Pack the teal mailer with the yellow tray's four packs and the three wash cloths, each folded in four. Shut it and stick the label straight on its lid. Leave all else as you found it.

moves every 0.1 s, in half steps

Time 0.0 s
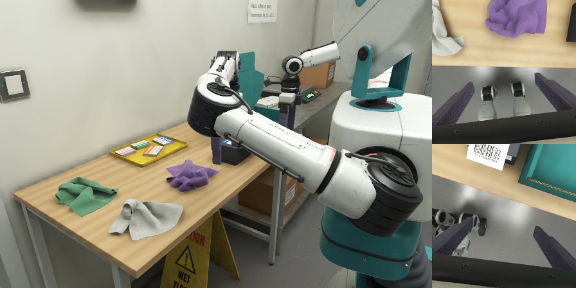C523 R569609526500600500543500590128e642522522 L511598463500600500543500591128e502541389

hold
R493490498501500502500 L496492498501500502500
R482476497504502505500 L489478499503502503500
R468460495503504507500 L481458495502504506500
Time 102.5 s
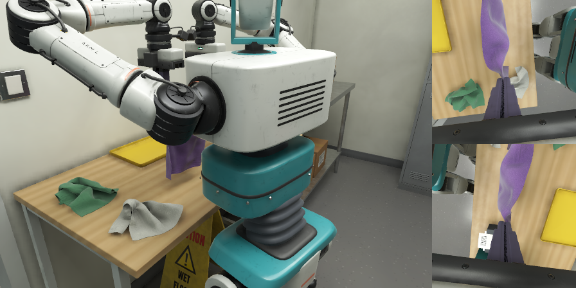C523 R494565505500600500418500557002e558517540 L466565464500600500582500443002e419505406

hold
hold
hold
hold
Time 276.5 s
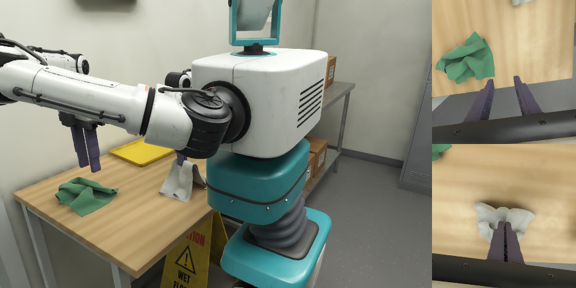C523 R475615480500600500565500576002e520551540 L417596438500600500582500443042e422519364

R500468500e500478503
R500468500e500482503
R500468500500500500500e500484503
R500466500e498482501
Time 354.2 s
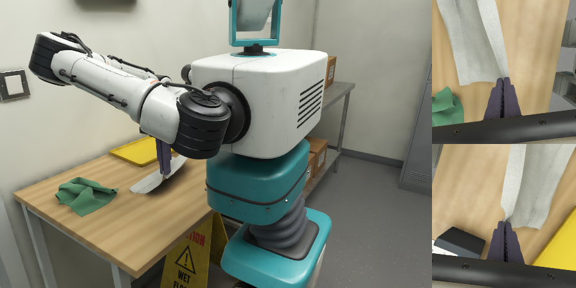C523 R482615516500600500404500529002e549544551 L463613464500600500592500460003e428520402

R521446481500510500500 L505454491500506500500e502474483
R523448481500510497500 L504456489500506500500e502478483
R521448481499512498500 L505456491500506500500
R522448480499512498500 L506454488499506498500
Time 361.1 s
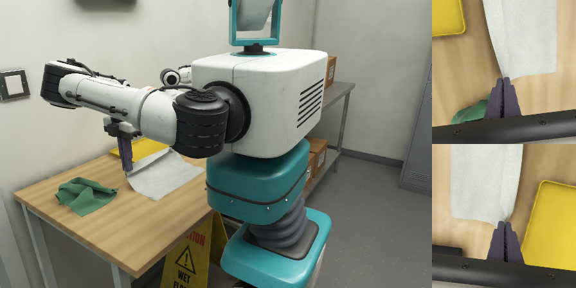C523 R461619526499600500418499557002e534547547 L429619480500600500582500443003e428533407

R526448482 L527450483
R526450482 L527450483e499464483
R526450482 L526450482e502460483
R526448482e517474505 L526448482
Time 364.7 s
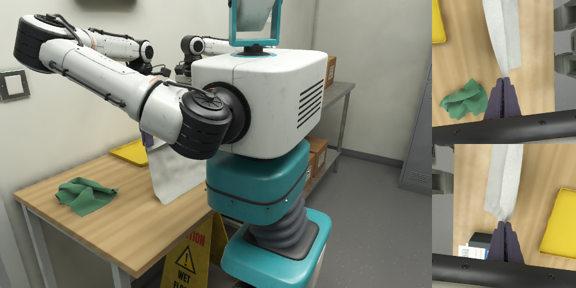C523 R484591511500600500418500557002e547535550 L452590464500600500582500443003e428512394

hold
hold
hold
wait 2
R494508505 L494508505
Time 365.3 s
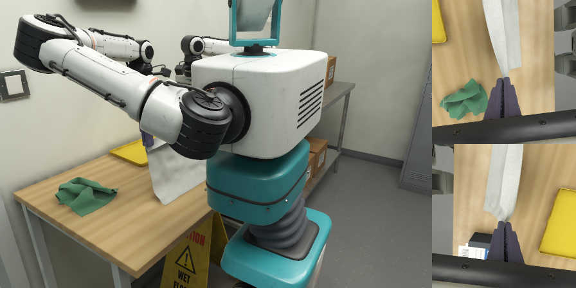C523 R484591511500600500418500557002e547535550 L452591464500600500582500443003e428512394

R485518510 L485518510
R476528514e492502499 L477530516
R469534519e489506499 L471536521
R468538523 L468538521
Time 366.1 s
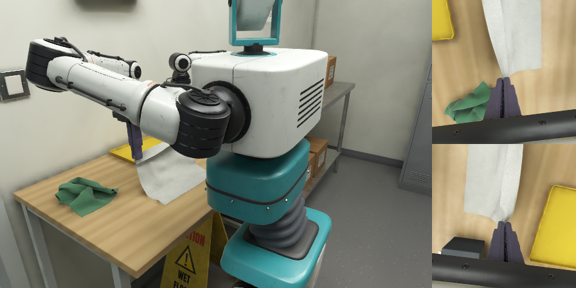C523 R472606519500600500418500557002e541540549 L439606473500600499582499443003e427522400

R469540522 L469540519
R469538519 L471540521e503522520
R471540518 L471540521
R471540521 L471540521
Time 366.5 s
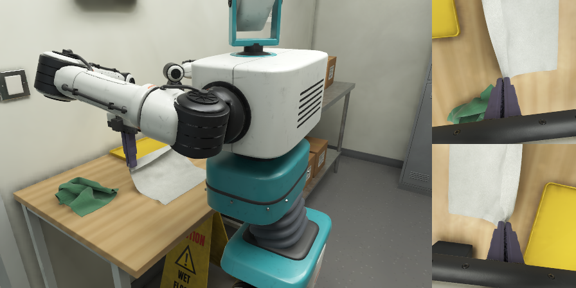C523 R465615524500600500418500557002e536544548 L433615478500600499582499443003e427528405

R471542521 L469540519
R471540521 L471542518
R471540518 L471540518
R477532516 L477532516
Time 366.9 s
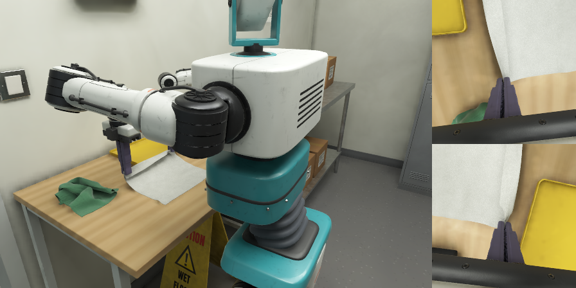C523 R459624528501600500418501557002e532549546 L427624482500600499582499443003e428536409

R485522510 L483522511
R492510506e493496498 L492510506
hold
L500500500
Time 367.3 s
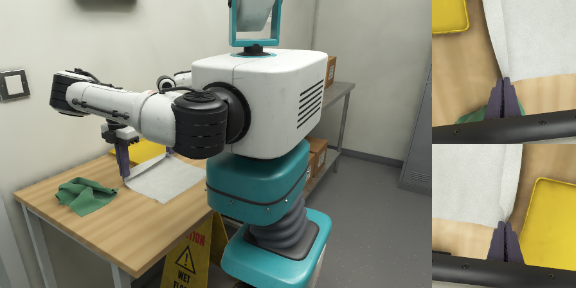C523 R457626529500600500418500557002e530549546 L425626483500600500582500443003e429538411

hold
hold
R505494496 L503492497
R509484492 L509484495
R515476490 L515476490e497474490
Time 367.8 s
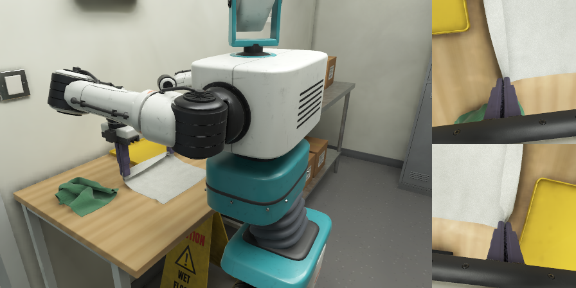C523 R458625529500600500418500557002e531548546 L426625483500600500582500443003e429537410

R520472487 L522472485
R526474484 L525474483
R529478482 L526478482
R531482481 L529482482
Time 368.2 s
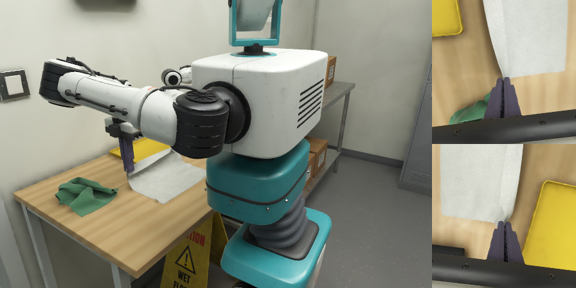C523 R464619525500600500418499557002e535546548 L431619479500600500582500443003e427532406

R532486479 L531486481
R534492478 L532492479
R534496478 L534496478
R535502480 L534502478e497488487
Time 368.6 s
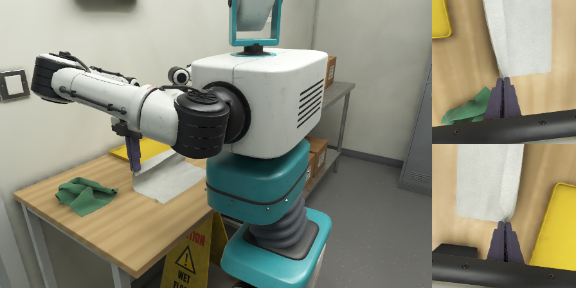C523 R470617521500600500418499557002e540545549 L437617475500600500582500443003e426529403

R534506478 L534506478e498490491
R532510479 L531510478e498492491
R532514479 L529514479e498498494
R532518479 L531518481
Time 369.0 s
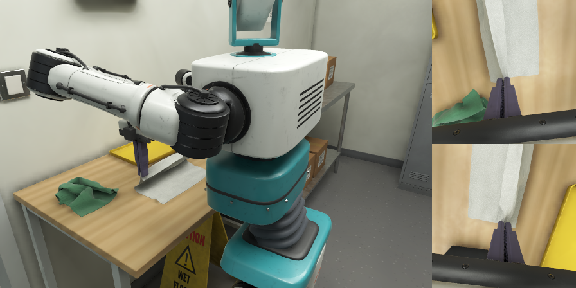C523 R478619515500600500418500557002e545546550 L445619469500600500582500443003e426527401

R529522482 L529522482
R527526483 L526524482
R524528486 L523528484
R521530488 L520532487
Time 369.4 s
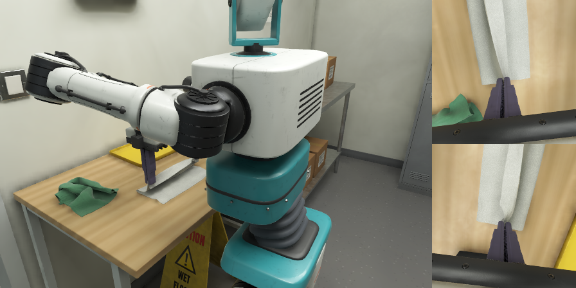C523 R483624512500600500418500557002e548548551 L450623466500600500582500443003e425529401

R520532489 L518532488
R515528490 L515526490
R508518494 L509520495
R505510496
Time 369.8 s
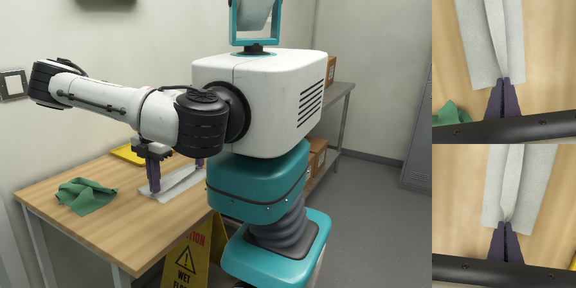C523 R487630509500600500418500557002e549551551 L454630464500600500582500443003e425532401

L502504499
hold
hold
R500502503 L499502498
R500506503 L499506498
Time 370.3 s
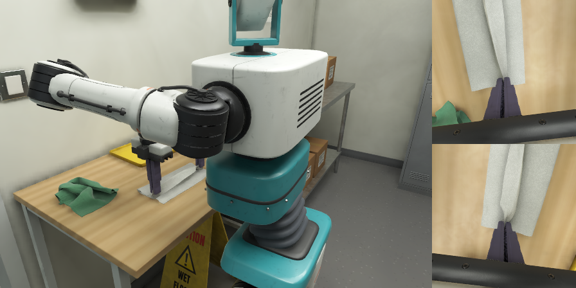C523 R487631509500600500418500557002e549551551 L454631463500600500582500443003e425532401

R500512500 L500512500
R502516499 L502514499
R502516499499500498500 L500514497499500498500
R504518499 L499514498
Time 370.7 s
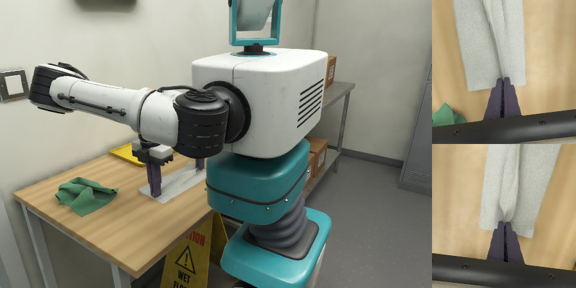C523 R488633509500600500418500557002e549553550 L455633463501600500582499443003e425534402

R501514502 L499512498e502504506
R501508502 L500510500e503498507
R501508502
hold
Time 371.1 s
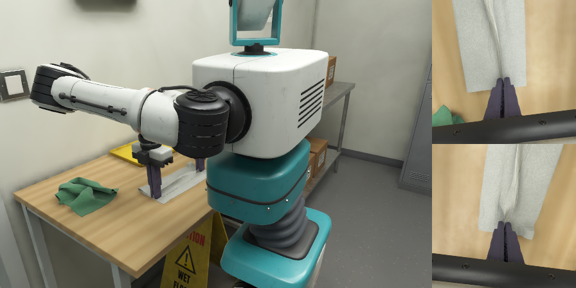C523 R488635509500600500418500557002e549553550 L455635463501600500582499443003e425534402

hold
R504508499500500497510 L500506497499500498506
R506508498 L505506496500500500510
R507508497 L506506495
R509508495499500498515 L507506492499500498515
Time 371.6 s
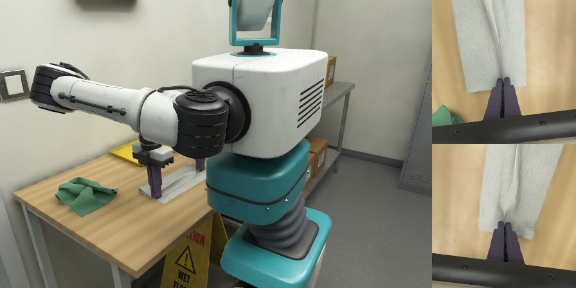C523 R488635509500600500418500557002e549553550 L455635463500600500582500443008e425534402

R511508494 L505506493
R506508498500502500506 L505508496497500500505
R507508497e500498500 L506506495
R507508497500500497505e498496501 L508506494500500500506
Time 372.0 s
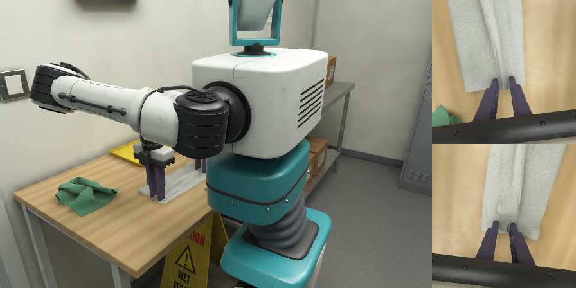C523 R489635508500600500418500557023e550553550 L456635462500600499582499443022e425534402

R509508495 L508506494
R509508495499500498505 L505506493499500498505
R511508494 L508506494
R507508497497500497505 L508506494499500498506
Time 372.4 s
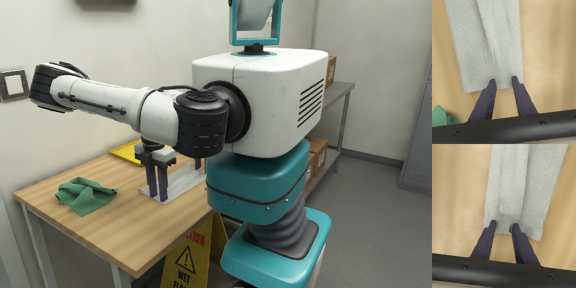C523 R490635507499600500418499557033e550553551 L457635461500600500582500443033e425534402

R509508495499500496500 L508506494
R509508495500500497505 L506508495499500498505
R511508494 L508506494
R509508495 L507506492
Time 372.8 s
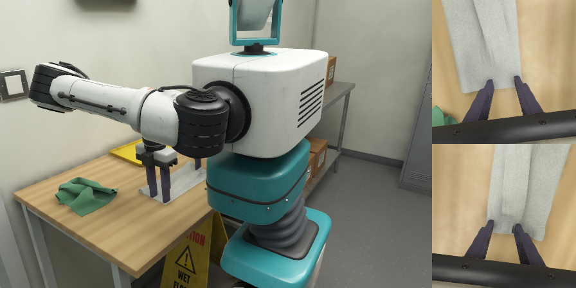C523 R491635506499600500418499557044e551553551 L458635460501600500582499443044e425534402

hold
hold
hold
R504504499
R504500499
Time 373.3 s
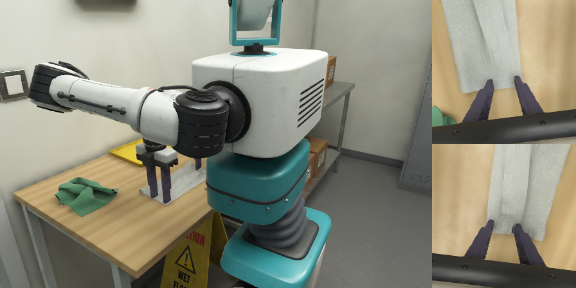C523 R492635506499600500418499557044e551553551 L459635460501600500582500443044e425533402

R504496499
R503492500499500498494
R497490503
R493490503500500500483
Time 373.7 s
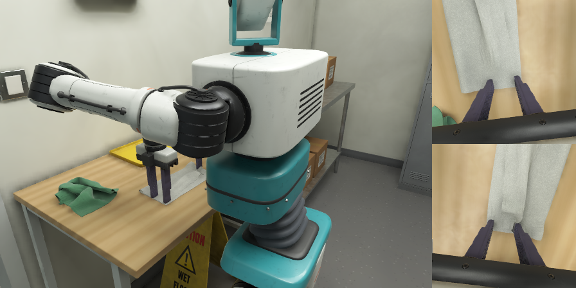C523 R492633506500600499418501557044e551552551 L459635460501600500582499443044e425533402

R490494503
R488500504500500500494
R491502505
R494500502
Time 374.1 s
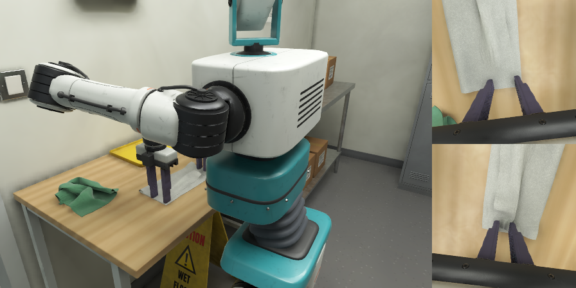C523 R490633507500600500418501557020e550552551 L459635460501600500582499443044e425533402

R496500501
hold
hold
hold
R500504500
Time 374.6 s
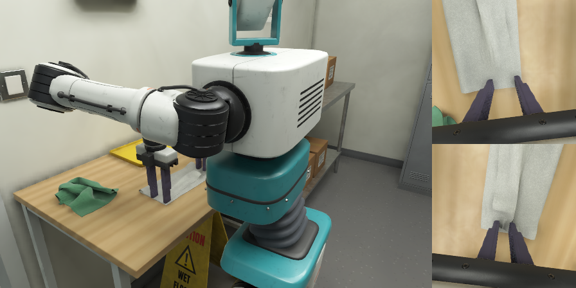C523 R489633507500600500418500557020e550552551 L459635460501600500582499443044e425533402

R500506500
R500510500
R502514499
R502512499
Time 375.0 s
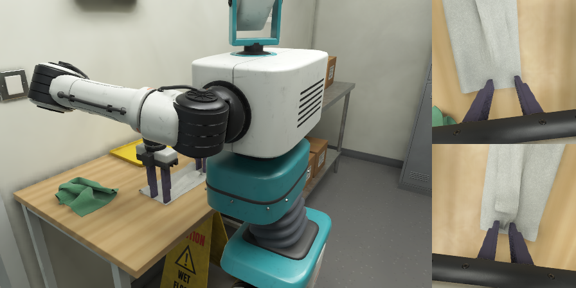C523 R490634507500600500418500557020e550553550 L459635460501600500582499443044e425533402

R500508500
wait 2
R503508497499500498504
R505508496499500498509
hold
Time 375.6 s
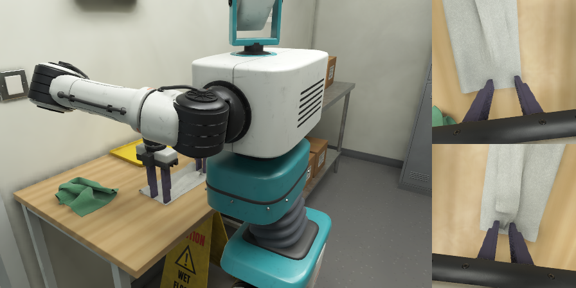C523 R490635507500600500418500557021e550553550 L459635460501600500582499443044e425533402

R506508495499500498512
R509508495
R509508495500500497516
R507508497
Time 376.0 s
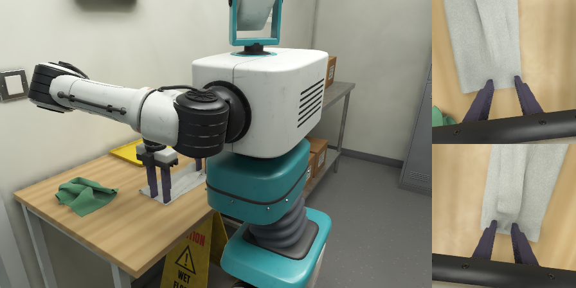C523 R491635506500600500418500557030e550553550 L459635460501600500582499443044e425533402

R506508498
hold
R503508500499500498500
hold
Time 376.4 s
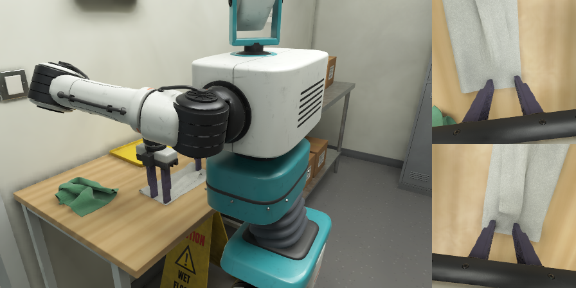C523 R491635506500600500418500557036e550553550 L459635460501600500582499443044e425533402

hold
R503494500 L502494499
R503478500499502498503 L502478499
R499458498500508500500 L496458498500500500500
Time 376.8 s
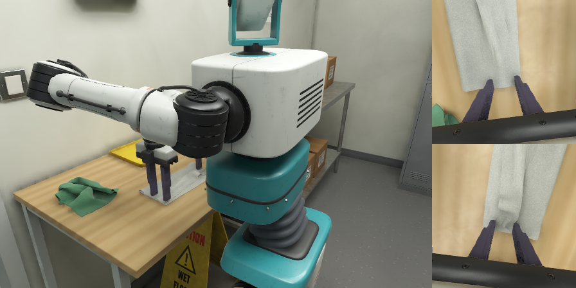C523 R491633506500600499418501557037e551552551 L459633460501600500582499443044e425532401

R495448494500516500505 L493448495501500502500
R492456491500524500500 L489458493
R490470490500530500506e483486498 L487472490
R490480490502532499500e482488499 L480476488
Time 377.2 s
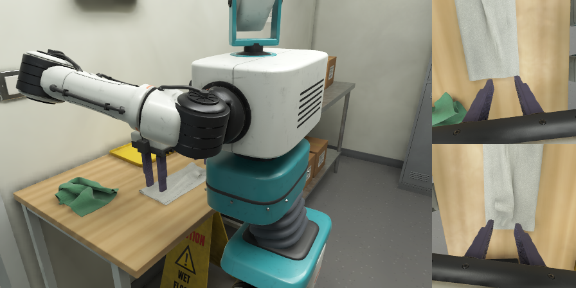C523 R490623504500600500429500571044e549549551 L457623458500600500582500443044e424527396

R490484490500532500503e482492497 L473474483
R490486490500530500500 L466468476
R491488492500526500500 L460464473e495476455
R491490492500526500500 L457462473
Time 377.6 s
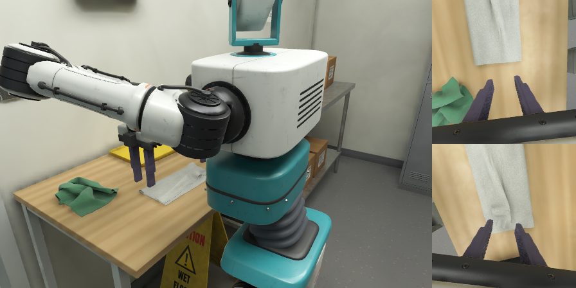C523 R487620502500600500449500586047e545547550 L448615453500600500582500443044e422523388

R491490492500528500505 L462466474
R490490490500530500500 L471476480
R488488489500532500503 L480484488
R488490489500532500500 L484488490498500501500
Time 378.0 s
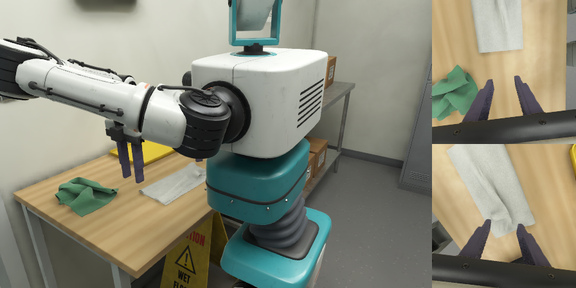C523 R485617500500600500471500596055e542547550 L442610449501600500582500443044e422521380

R486492488500532500500 L482488491
R484496487500534500500 L482488491
R483500485500534500505 L481488489
R483502485500532500500 L478488489
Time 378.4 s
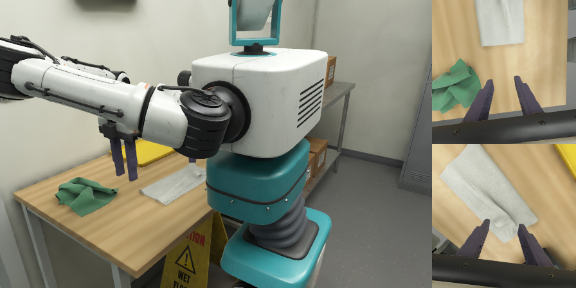C523 R481616497500600500496500600060e537547548 L438607447500600500582500443044e422520377

R482504484498532501503 L477488490
R480506485498534501500 L476488489
R480506485500534500500e474500490 L472486487
R480506485500532500500e473498488 L470486485
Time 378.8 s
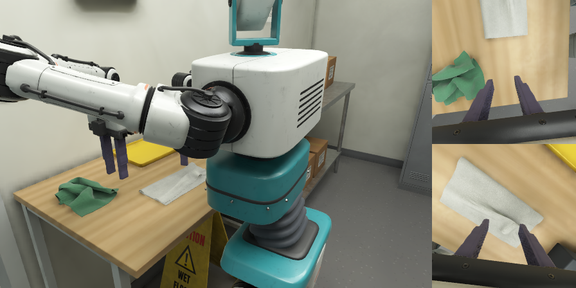C523 R477617494500600500522500598063e532548546 L432604444500600500582500443044e422520372

R479508483500532500505 L470486485
R482508484500532500500 L472486487e503492482
R482508484500534500503 L470484488
R480508485498534501500 L469486487
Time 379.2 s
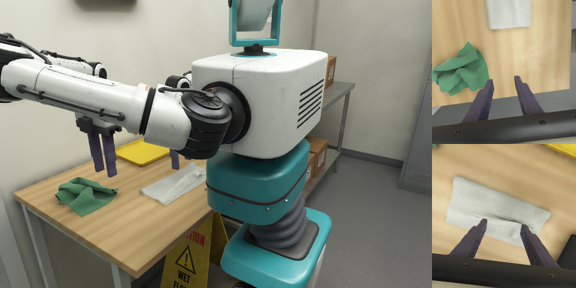C523 R473619490500600500546500589071e526549544 L425601441500600500582500443044e422519368

R480506485498532501500 L472486487
R483504488500526500500 L477488488
R488504492500518500500 L484492493
R493502495 L492496496
